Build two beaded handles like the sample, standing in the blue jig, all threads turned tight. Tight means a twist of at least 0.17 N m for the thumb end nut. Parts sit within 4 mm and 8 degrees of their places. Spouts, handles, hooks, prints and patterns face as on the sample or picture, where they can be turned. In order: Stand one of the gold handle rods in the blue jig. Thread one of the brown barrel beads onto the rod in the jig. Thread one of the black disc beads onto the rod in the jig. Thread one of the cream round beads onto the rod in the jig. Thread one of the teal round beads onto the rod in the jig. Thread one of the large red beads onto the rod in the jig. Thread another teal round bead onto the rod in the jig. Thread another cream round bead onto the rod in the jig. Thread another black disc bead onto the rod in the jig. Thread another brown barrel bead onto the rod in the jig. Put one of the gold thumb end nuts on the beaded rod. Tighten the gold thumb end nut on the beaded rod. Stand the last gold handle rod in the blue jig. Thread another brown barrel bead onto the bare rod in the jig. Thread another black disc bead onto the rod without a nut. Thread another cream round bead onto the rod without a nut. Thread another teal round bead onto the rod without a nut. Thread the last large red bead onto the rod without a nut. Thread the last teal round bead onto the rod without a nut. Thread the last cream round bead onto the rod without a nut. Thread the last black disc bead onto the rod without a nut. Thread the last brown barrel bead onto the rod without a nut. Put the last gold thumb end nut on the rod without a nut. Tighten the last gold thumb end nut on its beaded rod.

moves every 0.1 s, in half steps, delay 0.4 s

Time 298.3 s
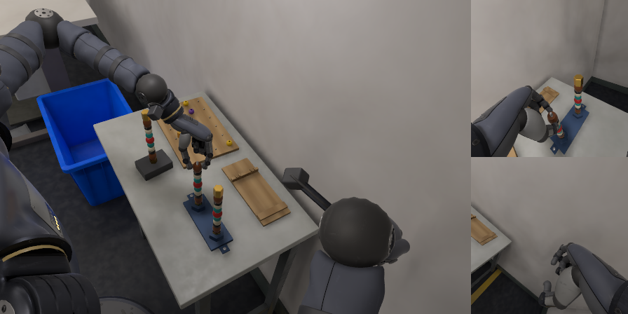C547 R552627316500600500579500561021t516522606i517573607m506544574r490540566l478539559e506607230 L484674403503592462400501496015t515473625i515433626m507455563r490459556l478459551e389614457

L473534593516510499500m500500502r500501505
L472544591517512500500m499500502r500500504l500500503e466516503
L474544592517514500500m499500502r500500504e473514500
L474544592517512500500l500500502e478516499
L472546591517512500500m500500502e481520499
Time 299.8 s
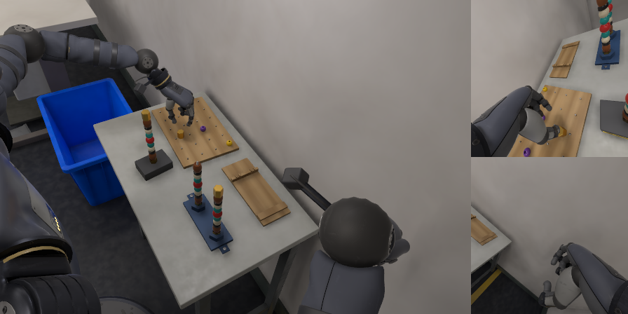C547 R552627316500600500579500561021t516522606i517573607m506544574r490540566l478539559e506608230 L466699470500600497403501522020t515477625i515429626m506456574r490460566l478461559e371626457

L501500498
hold
L500500500
hold
L500500500
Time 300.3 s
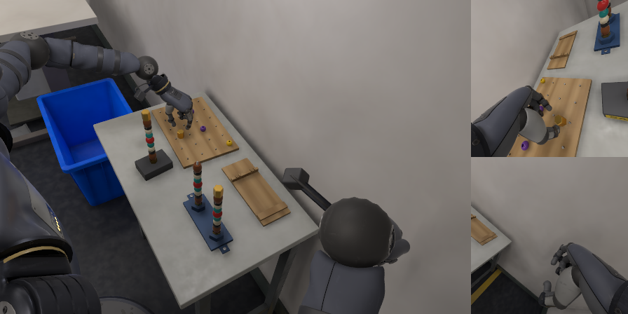C547 R552627316500600500579500561021t516522606i517573607m506544574r490540566l478539559e506608230 L465706474500600500403500524020t515477625i515429626m506456574r490460566l478461559e373631457

L501510498
L501522498e508506499
L501532498e511510498
L500534500e511514498
L498528499500502500500e507514497
L498518499
L500508500
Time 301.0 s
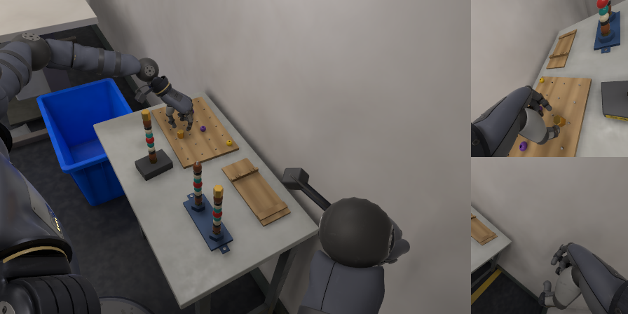C547 R552627316500600500579500561021t516522606i517573607m506544574r490540566l478539559e506607230 L465709473500600500403500524020t515477625i515429626m506456574r490460566l478461559e374632457

hold
hold
hold
Lt500494500i500507500
hold
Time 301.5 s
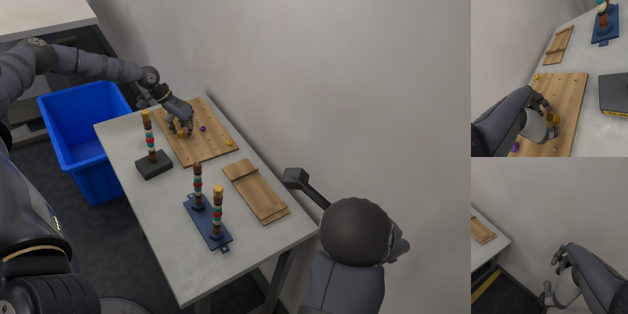C547 R552627316500600500579500561021t516522606i517573607m506544574r490540566l478539559e506607230 L465715473500600500403500525020t515477625i515429626m506456574r490460566l478461559e376634456

Lt500494499i500507499
Lt500494499i500508499
Lt500495500
Lt500499500i500501500
Lt501495498i501504498m500500499r500500499l501500499
Lt501491497i502509497m500500497r500500497l501500497
L500492500
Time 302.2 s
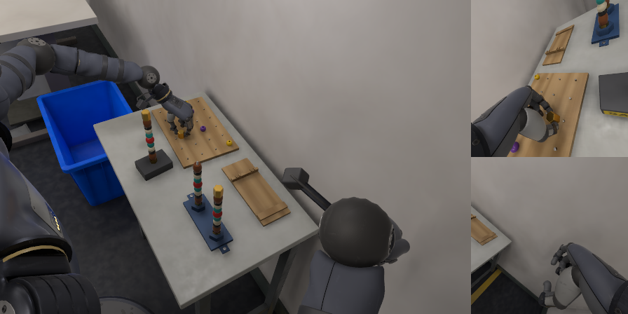C547 R552627316500600500579500561021t516522606i517573607m506544574r490540566l478539559e506607230 L465715473500600500403500525009t515471624i515438626m506456574r490460566l478461559e376634456

L500476500t501490497i501509497m500500497r500500497l501500497
L501452496498494499500t501491498m500500497r500500497l501499498
L504424488498488499500m500500497l501499498
L507412476498480499500m500500497r500500497l500500498e469446505
L510414468498472499500e475446504
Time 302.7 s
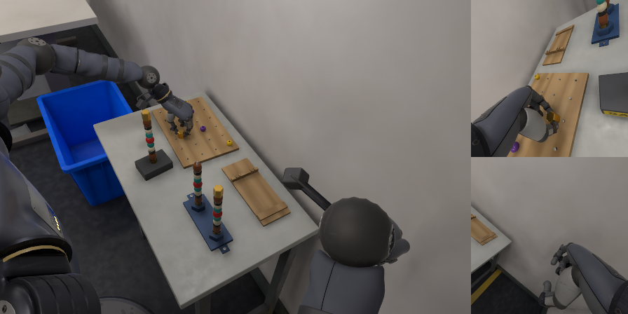C547 R552627316500600500579500561021t516522606i517573607m506544574r490540566l478539559e506607230 L465714473500600500403500525008t515470624i516438625m506456572r490460563l479461557e375633456

L514428463498466499500m500500497r500499497l500500498e477454501
L515442462497464498500e484458501
L513452460497462498500m500500497e492466501
L512456459497462498500m500500497r500499498l500499499
L514458456498462499500
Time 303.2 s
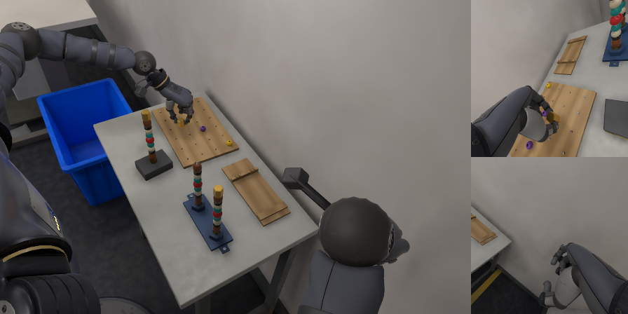C547 R552627316500600500579500561021t516522606i517573607m506544574r490540566l478539559e506607230 L467694468501600500400501508008t515470624i516439625m506456568r490460559l479461553e368621457

L515462452498462499500
L517460446498464499500m500499499r499498499l500499499
L517460441498464499500
L518462434498462499500
L519464422499462502500
